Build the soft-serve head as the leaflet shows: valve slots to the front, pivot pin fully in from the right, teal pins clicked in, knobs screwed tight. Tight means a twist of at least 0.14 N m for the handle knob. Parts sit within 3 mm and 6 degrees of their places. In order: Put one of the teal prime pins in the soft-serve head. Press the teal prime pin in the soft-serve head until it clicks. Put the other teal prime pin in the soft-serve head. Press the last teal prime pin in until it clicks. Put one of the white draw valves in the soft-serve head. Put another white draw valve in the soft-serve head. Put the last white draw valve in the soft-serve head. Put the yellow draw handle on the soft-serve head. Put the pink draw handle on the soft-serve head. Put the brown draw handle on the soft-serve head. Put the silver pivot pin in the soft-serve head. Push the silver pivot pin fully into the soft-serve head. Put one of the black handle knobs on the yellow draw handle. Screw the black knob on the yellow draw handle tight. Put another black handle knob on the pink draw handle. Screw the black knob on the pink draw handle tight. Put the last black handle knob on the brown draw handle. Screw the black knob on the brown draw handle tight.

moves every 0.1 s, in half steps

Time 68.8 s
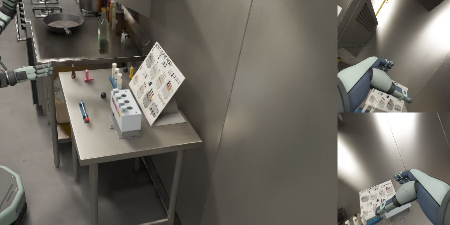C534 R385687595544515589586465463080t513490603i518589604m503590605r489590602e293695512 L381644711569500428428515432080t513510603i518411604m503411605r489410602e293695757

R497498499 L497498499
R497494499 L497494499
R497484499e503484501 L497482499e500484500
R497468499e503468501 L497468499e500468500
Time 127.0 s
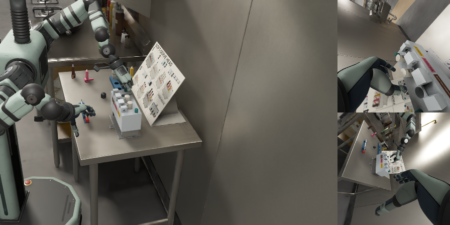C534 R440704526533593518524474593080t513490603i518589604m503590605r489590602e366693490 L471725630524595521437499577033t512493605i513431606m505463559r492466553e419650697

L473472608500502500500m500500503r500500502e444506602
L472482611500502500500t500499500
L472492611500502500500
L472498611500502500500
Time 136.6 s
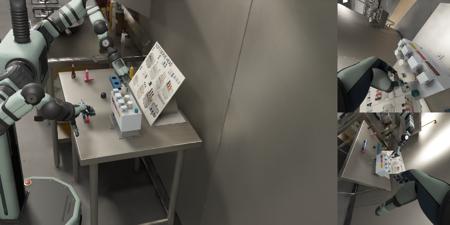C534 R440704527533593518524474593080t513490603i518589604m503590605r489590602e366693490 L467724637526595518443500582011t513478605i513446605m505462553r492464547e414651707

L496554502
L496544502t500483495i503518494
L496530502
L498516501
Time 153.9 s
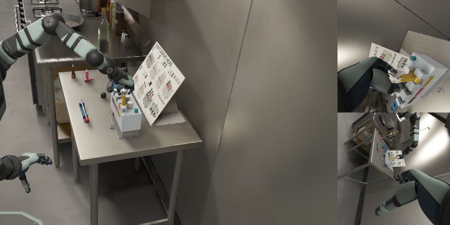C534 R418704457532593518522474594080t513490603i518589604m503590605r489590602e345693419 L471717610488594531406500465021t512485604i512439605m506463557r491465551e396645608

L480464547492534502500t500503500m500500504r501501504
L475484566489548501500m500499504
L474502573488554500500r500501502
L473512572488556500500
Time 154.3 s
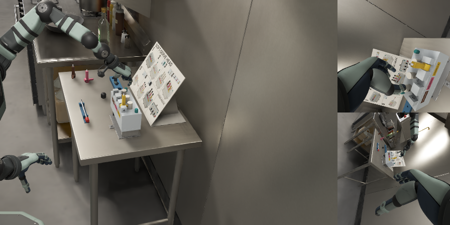C534 R418704457533593518522474594080t513490603i518589604m503590605r489590602e345693419 L467713621497596528400498496026t512488604i513434605m506463562r492466554e384640630

L474514569491558500500
L475514566493556499500
L475514562495552498500e449542578
L480512550496542497500e465538556
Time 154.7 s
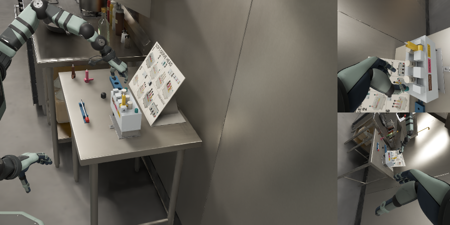C534 R418704457532593518522474594080t513490603i518589604m503590605r489590602e345693419 L462717635507597521407499536026t512488604i513434605m506463563r492466555e371647650

L487506535497528499500
L492502518500514500500
hold
hold
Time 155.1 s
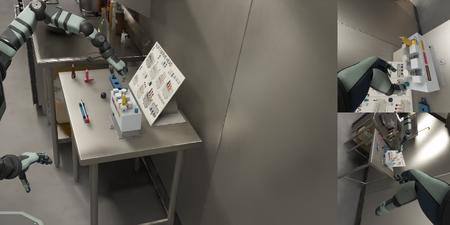C534 R418704457532593518522474594080t513490603i518589604m503590605r489590602e345693419 L460718640511598519412500548026t512488604i513434605m506463563r492466555e368650654

hold
hold
hold
B500503504
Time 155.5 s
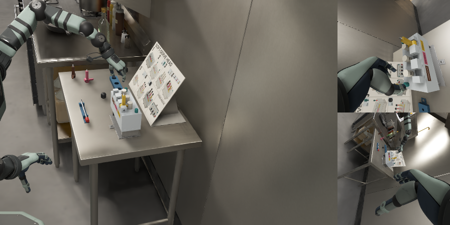C534 R418704457532593518522474594080t513490603i518589604m503590605r489590602e345693419 L460718640511597519412500548026t512488604i513434605m506463563r492466555e368650654

B500511518
B500521536
L498502513 B499531551
L497504515497500499500 B498537559
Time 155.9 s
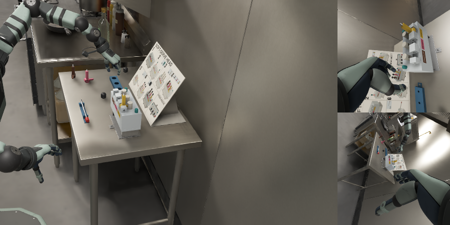C534 R425705473530593522513473595080t513490603i518589604m503590605r489590602e356693429 L450718659509597521408500539026t512488604i513434605m506463563r492466555e357650666

B498539562
B498535557
B499528546
B499517529
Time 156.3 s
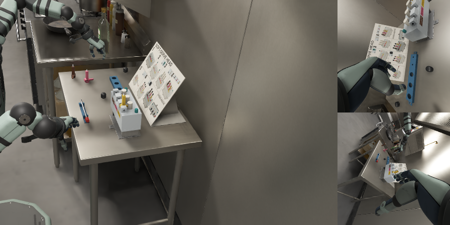C534 R432704505527593525498474597080t513490603i518589604m503590605r489590602e372693451 L429719692506598521403501525026t512488604i513434605m506463563r492466555e334650684

hold
hold
hold
L498500501
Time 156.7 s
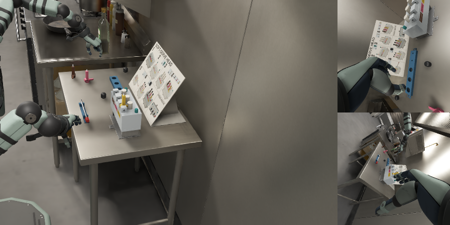C534 R433705509526593527496473596080t513490603i518589604m503590605r489590602e374693453 L424717696505597522402500522026t512488604i513434605m506463563r492466555e331650686

hold
hold
hold
hold
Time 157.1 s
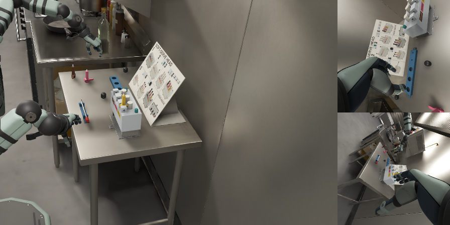C534 R433704510526593526495474596080t513490603i518589604m503590605r489590602e374693453 L424718698505598521402500522026t512488604i513434605m506463563r492466555e331650686

hold
L492508507500508500500
L484522520501520497500
L475538537501532497500
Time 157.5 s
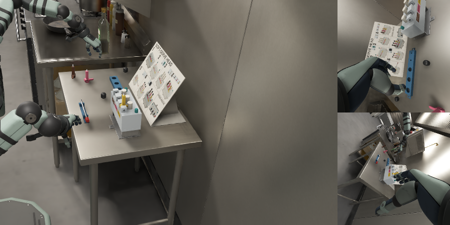C534 R433704510526593527495474596080t513490603i518589604m503590605r489590602e374693453 L423720699507597521404501528026t512488604i513434605m506463563r492466555e330652687

L468548545502542495500
L463556550502548495500
L464560552504550495500
L464560552506552494500
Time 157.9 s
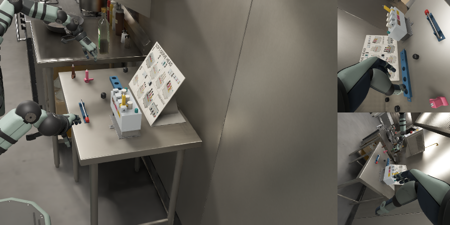C534 R433704510526593527495474596080t513490603i518589604m503590605r489590602e374693453 L416732709517597519419503559026t512488604i513434605m506463563r492466555e328660692

L464560552508552493500
L465556549508548493500
L467552543508544493500
L474540532507534496500
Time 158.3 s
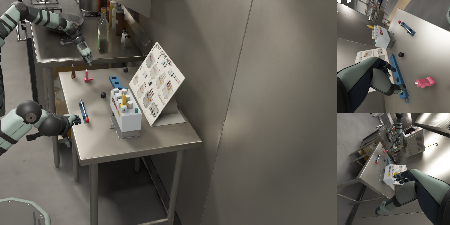C534 R433704510526593527495474596080t513490603i518589604m503590605r489590602e374693453 L409744719528595516445502584026t512488604i513434605m506463563r492466555e332669694

L483526523505522497500
L491512509504510498500
hold
L497498499500500500500
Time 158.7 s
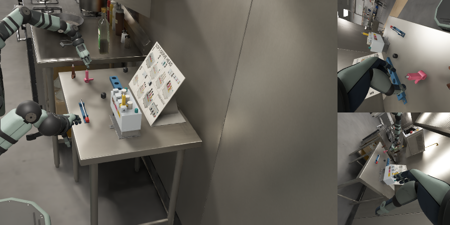C534 R433704510526593526495474596080t513490603i518589604m503590605r489590602e374693453 L407748722531594516454500589026t512488604i513434605m506463563r492466555e334673694

hold
hold
hold
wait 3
L498498496
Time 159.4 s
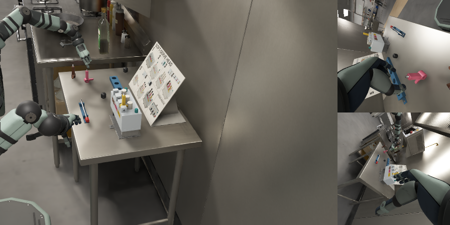C534 R433704510526593527495474596080t513490603i518589604m503590605r489590602e374693453 L407748722531594516454500589026t512488604i513434605m506463563r492466555e335673694

hold
hold
hold
L496514500t500496500i500503500
L494528501t500495500i500505500
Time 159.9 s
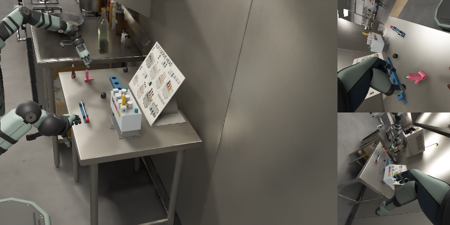C534 R433704510526593527495474596080t513490603i518589604m503590605r489590602e374693453 L407749722531594516454500589026t512487604i513434605m506463563r492466555e335674694

L494536501i500505500
L496536502t500496500i500505500
L498534501t500496500i500505500
L497528499i500505500
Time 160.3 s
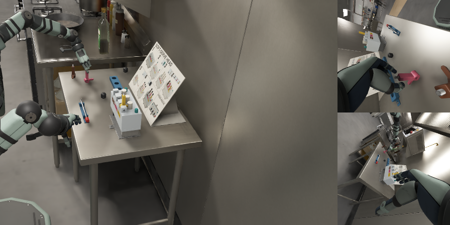C534 R433704510526593526495474596080t513490603i518589604m503590605r489590602e374693453 L407757723531594516454500589017t513482604i513440605m506463563r492466555e336679695

L499516498t500496500i500505500
Li500505500
Lt500496500i500505500
Lt500496500i500505500
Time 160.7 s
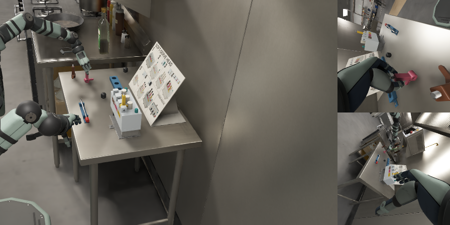C534 R433704510526593526495474596080t513490603i518589604m503590605r489590602e374693453 L407759723531594516454500589012t513479604i513445605m506463563r492466555e337680695

Lt500496500i501505500
Lt500496500i501506500
Lt500498500i500503500
Lt500497499i500505498m500500499
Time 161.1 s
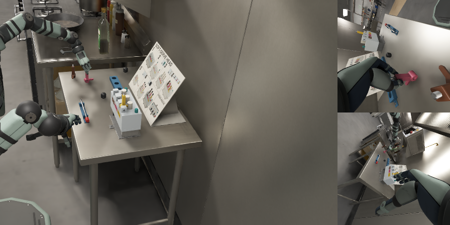C534 R433704510526593527495474596080t513490603i518589604m503590605r489590602e374693453 L407759722531594516454500589006t513476605i513450606m506463563r492466555e337680695

Lt500492498i501508497m500500497r500499498
Lt501488496i502511495r500500497
L498496496i502510496m500500497
L498482488500502500500t502488496i502511496m500500497r500500498
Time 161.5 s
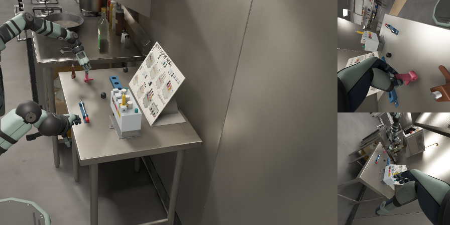C534 R433704510526593526495474596080t513490603i518589604m503590605r489590602e374693453 L407759722531594516454500589005t513475604i513451605m506463560r492466553e336680695

L500470475t501489497r500500498
L506464444m500500497r500500498
L511466416500502500500e479452495
L513466399500504500500m500500497r500500498
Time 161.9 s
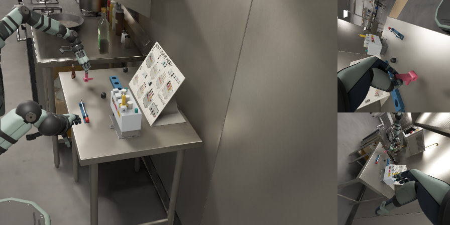C534 R433704510526593526495474596080t513490603i518589604m503590605r489590602e374693453 L408753714531594515455500589005t513475604i514451605m506463557r492466551e333671694

L513466395500504500500
L515466394500504500500
L514468397m500500498r500499498
L514466397500504500500
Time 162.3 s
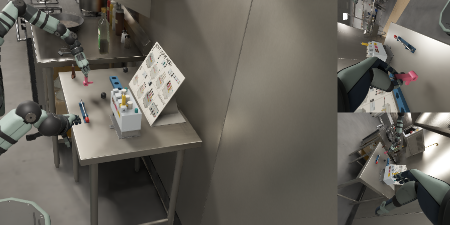C534 R433704510526593527495474596080t513490603i518589604m503590605r489590602e374693453 L412746689531594515457500590005t513475604i514451605m506463554r492466549e330662692

L515466394
L516466396500504500500
L518466396t502488497r500499499e523478483
L526466397498504501500
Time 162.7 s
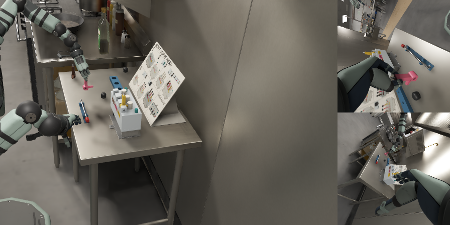C534 R433704510526593527495474596080t513490603i518589604m503590605r489590602e374693453 L416739670532594514460500591005t513475604i514451605m506463553r492465547e333656688

L530468401
L535468401499504498500
L535466401499504498500
L536466403
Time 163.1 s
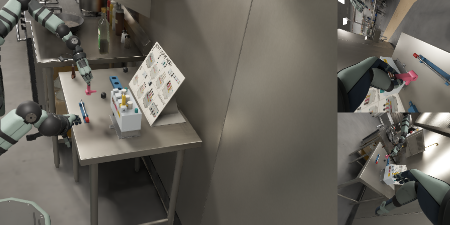C534 R433704510526593526495474596080t513490603i518589604m503590605r489590602e374693453 L424732645532594513462500593005t513474604i514451605m506463553r492464547e343650681

L539466405500502500500
L549466411500504500500
L560468419
L572470431499504498500e564506447
